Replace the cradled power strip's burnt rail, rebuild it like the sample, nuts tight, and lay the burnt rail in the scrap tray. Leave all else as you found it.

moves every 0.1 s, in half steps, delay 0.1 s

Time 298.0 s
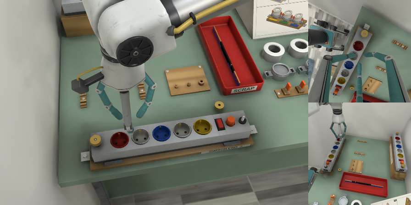C554 R486634339500600500480500598035t500477699i521511700m479511699e577544344

R619504552500428498500e625530509
R619504552502428498500e620528502
R619504552502428498500e618528496
R619504552500428498500e618532490
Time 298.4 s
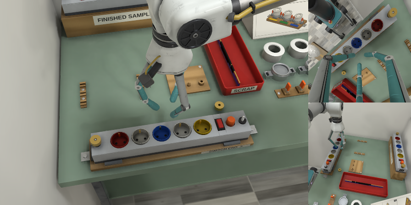C554 R504635347500600500446500584035t500477699i521511700m479511699e593548345

R619506552500428498500e617536484
R619516550500428498500e615536478
R611534548500434498500
R594558539500444498500
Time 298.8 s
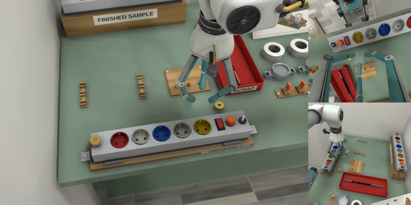C554 R527638358500600500414500551035t500477699i521511700m479511699e617555342

R566562527500460498500
R535544514
R512518505502490500500
hold
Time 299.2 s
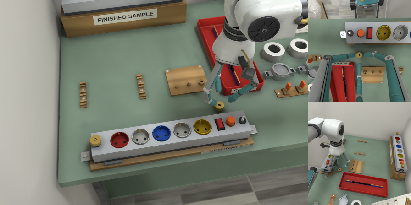C554 R536646362500600499406500535035t500477699i521511700m479511699e624561340

hold
hold
R500526496
R500550496
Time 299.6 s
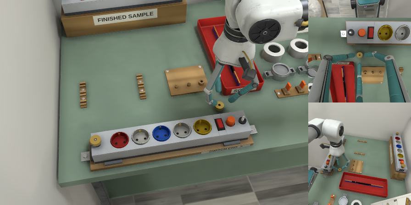C554 R536646362500600500406500534035t500477699i521511700m479511699e624562340

R500556496
R498542498
R498520498
hold
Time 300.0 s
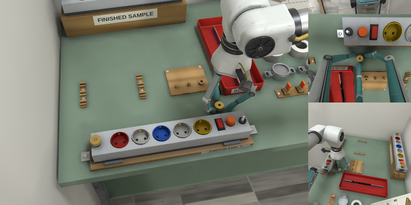C554 R536655362500600500406500534035t500477699i521511700m479511699e624566341

hold
hold
Rt500502500i497499500m502499500
R500498498500498500500t500508500i492496500m507496500
Rt500511500i489494500m510495500
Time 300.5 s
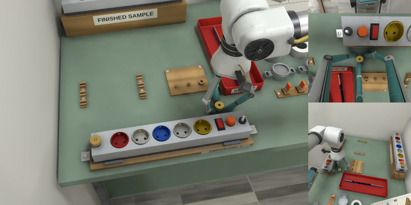C554 R536655362500600500406500534032t500478699i520511700m480511699e624566341

R498498498500500500500t500503500i495498499m504498499
Rt500506498i490494496m509495497
R498494496t500511495i484491493m516491493
R500482496t500513495i484490493m517491493e504486496
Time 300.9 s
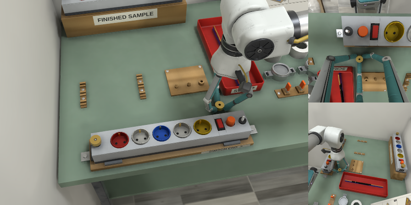C554 R536656362500600500406500534019t500484699i513508699m486508699e624567341

R500460496500496500500m516491494
R502422492500474500500m515490494
R503392488500446500500
R509394479500410498500
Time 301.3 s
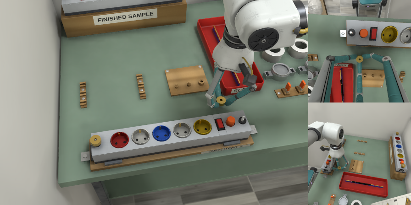C554 R536648361500600500404500527018t500485698i513508699m487508699e625563340

R512418471500384498500e519478485
R514450469500368498500e521492487
R514470467500362500500e523500487
R514480467500358500500e519506489
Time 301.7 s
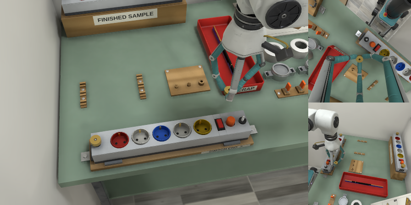C554 R538635357500600500408500461018t500485698i513508699m487508699e627558338

R514488467500358498500
R514492467500358498500
R514492467500360498500e522520493
R514490467500360500500e523512489
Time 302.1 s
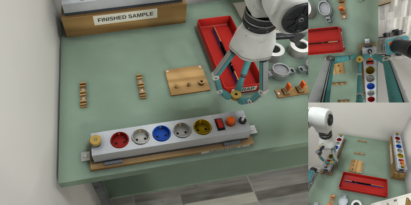C554 R541633352500600500467500406018t500485698i513508699m487508699e631560336

R514490467500358500500e521512489
R512490469500358500500i486489494e523512489
R512492467500362500500e518518491
R512494471500378500500e516516491
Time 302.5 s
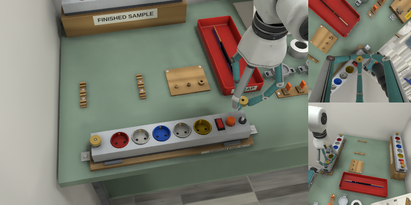C554 R544631347500600500547500412018t500485698i513508699m487508699e634562335

R509494476500402498500e518510493
R505496486500438498500m514489494
R502496492500468500500
hold
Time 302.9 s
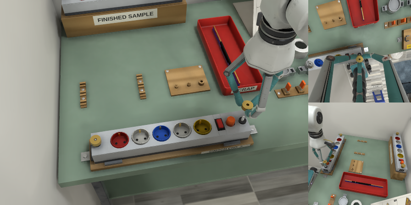C554 R545631343500600500586500449018t500485698i513507699m487507699e636563334

hold
hold
hold
R498520494
R498538494
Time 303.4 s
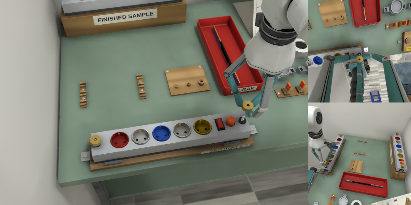C554 R545631343500600500587500450018t500484698i513507699m487507699e636563334

R498544494
R500532496
R500516496
hold
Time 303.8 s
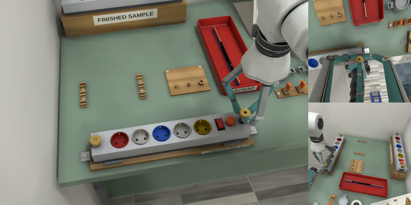C554 R545638343500600500587500450018t500484698i513507699m487507699e636567334

hold
R498498498
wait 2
R498502498
R498508498
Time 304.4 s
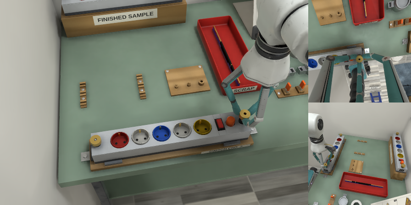C554 R545638343500600500587500450018t500484698i513507699m487507699e636567334

R498510498
R500508498500506500500
R500504498500538500500
R498502496500576500500e506494496
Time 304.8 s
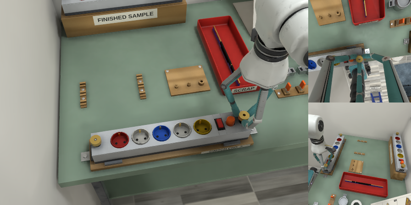C554 R545640343500600500585500448018t500484698i513507699m487507699e636568335

R498500498500604500500
R498500498500608500500
R498498498500580500500
hold
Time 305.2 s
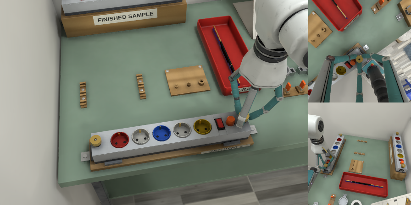C554 R545640343500600500545500411018t500484698i513507699m487507698e636567334

hold
hold
Ri486489494m513488494
hold
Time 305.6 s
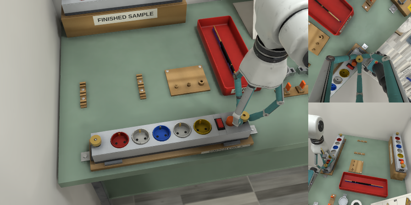C554 R545640343500600500534500406018t500484698i513507699m487507699e636567334

Rt500506498i493495497m507494497
R498500498500498500500t500501500i500501500m500501500
Rt500499500i501501500m499501500
R498500498500500500500t500498500i501501500m499501500
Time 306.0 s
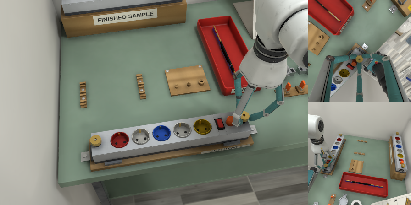C554 R545640343500600500535500406020t500483699i514508699m486508699e636567334

R498490498t500498500i502500500m498500500
R498472498t500498500i502500500m498501500
R498464498
Ri502501500m499501500
R500488496t500499500i502502500m498501500
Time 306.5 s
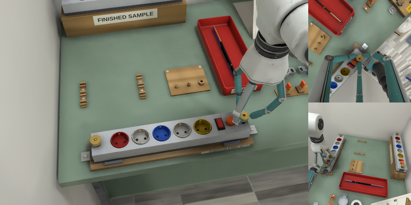C554 R545637343500600500535500406025t500481699i517508699m483509699e636566334

Rt500498500
Rt500498501m499501501
hold
Rt500501501i498499501m501500501
Rt500507500i493497500m506496500
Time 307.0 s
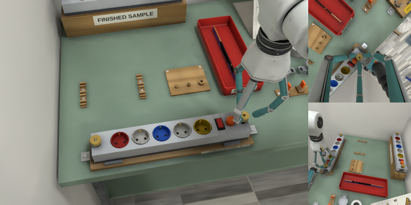C554 R545636343500600500535500406030t500478699i519510699m481511700e636565334

Rt500503500i499500500m502499500
Rt500511497i487493495m515491495
Rt500502500i498499500m503499500
Rt500503501i498499501m503498501
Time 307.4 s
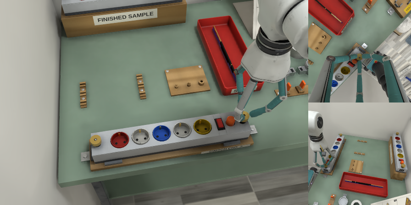C554 R545636343500600500535500406010t500488698i510506697m491505698e636565334

Rt500499501m498502502
Rt500516494i481489492m520488491
Rt500502500i499499500m501500500
Rt500506498i492495497m508495497
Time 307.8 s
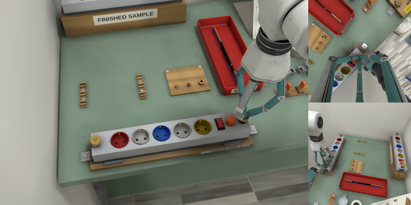C554 R545636343500600500535500406000t500493697i505502697m496502697e636565334

Rt500496502i504503502m495503502
R498504498
R498510498500508498500
R498510498500544498500e504502500
R498506498500584500500e504494496
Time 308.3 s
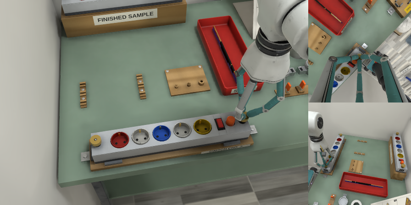C554 R545637343500600500534500406008t500489699i509505699m492505699e636566334

R500506498500614500500i500501501
R500506498500628500500t500504499i496498499m503497499
R500506498500632500500t500510497i488494496m510493496e504496496
R500506498500634500500t500515494i482491492m517489492
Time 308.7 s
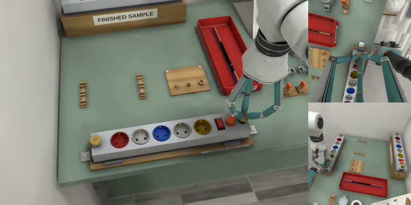C554 R545637343500600500478500402008t500489699i509504698m492505698e636564334

R498504496500634500500i486493494m513492494
R498504492500634500500t500508497i492497497m508496497e506492496
R498502492500634500500t500506498i494498498m506498498e504490496
R498502492498634500500t500506498i495499498m505499498e506488494
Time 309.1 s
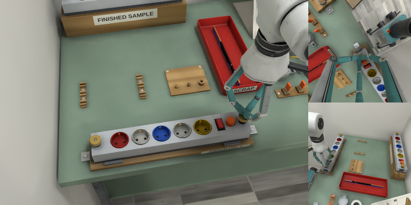C554 R545637343500600501416501446000t500492698i505501697m496501697e636562334

R496502494498632502500e508494494
R496502494500632502500i494499498m506498498
R496502494500634502500t500508497i492497497m508497497
R494502496500634500500t500510497i490496496m510496496
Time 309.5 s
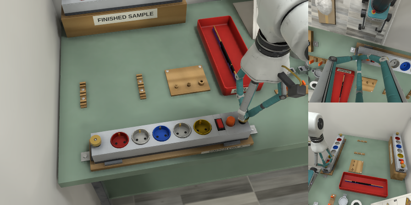C554 R546637343500600500402500520000t500491698i505501697m496501697e636560333

R494502498500634502500i489496496m511496496e504490496
R494502498500634502500t500512496i488495495m512495495
R496502498500634502500i489496496m511495496
R496502500500634502500t500510497i490496496m510496496e504492494
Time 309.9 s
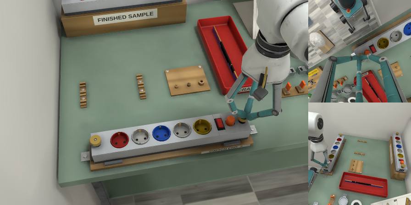C554 R546638343500600500444500583000t500492698i504501697m496501697e635558333

R496502500500634500500t500509497i491497497m509497497
R496502502502634500500t500508497i492498497m508497497
R498502502502634500500t500508498i493498498m507498498e504490494
R498502502502632500500
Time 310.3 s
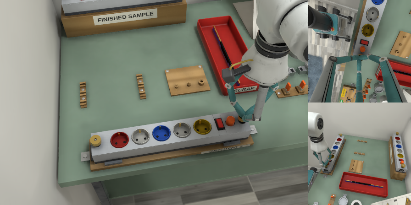C554 R545638342500600500518500598000t500491698i505500697m496500697e635556332

R500502502502632500500m508498497
R500504502500626500500t500507498m507498498e506492494
R500504502500592500500t500505499i496500499m504499499
Rt500504499i498501499m502500499
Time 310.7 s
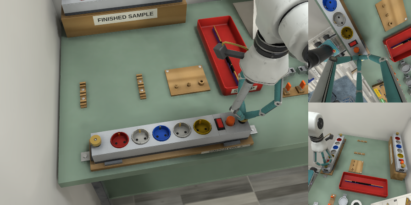C554 R545637342500600500581500559000t500491698i505501697m496501697e635554332

Rt500503499i499501500m501501500
Rt500501500i501502501m500502501
Rt500502499i499501500m501501500
Rt500505499i496500499m504500499
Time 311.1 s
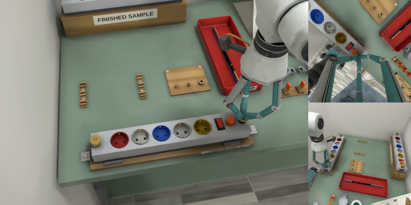C554 R545637343500600500592500540000t500491698i505501697m495501697e635553331

R502496500t500503499i498500499m502501499
R502480498t500498500i503503501m497504501
R502474498502476500500t500493501i509506502m491506502
R500476498502432500500t500491501i510507502m490507502
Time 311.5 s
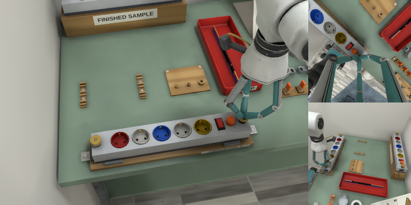C554 R545636343500600500591500541004t500490698i507503697m494503697e635552331

R498486496500392500500t500493501e504508500
R498496498500370498500e502510502
R498498498500362498500
R498496498500360500500
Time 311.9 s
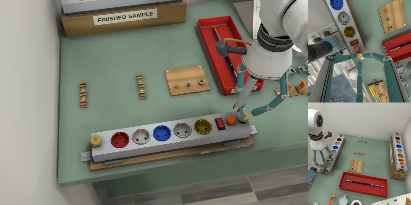C554 R545634343500600500560500580023t500482699i516509699m485509699e635553331

R498498496500360500500
R498498498500360500500e508520502
R498498498500358500500
R498498498500358500500
